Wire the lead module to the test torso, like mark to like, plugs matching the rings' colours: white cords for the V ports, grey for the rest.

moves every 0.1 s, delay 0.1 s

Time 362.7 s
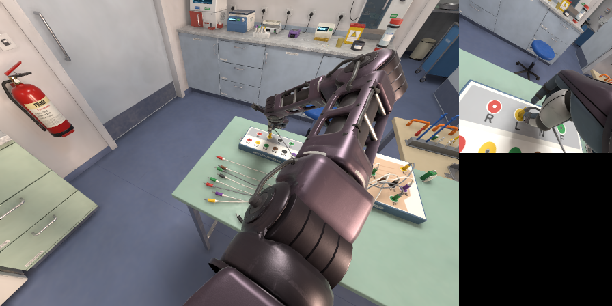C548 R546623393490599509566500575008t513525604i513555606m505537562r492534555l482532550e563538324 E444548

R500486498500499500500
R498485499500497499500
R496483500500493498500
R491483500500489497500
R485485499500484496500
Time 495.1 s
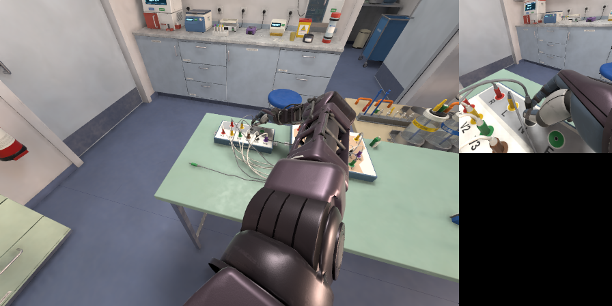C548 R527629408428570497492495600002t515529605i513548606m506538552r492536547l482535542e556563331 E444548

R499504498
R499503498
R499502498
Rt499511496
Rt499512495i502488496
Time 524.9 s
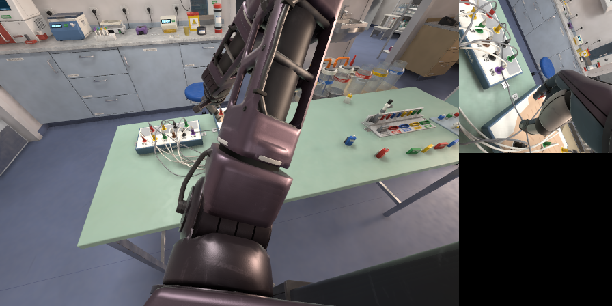C548 R485595378521597514446500584026t513513605i513566605m505537562r492534556l482533550e521503319 E415548

done
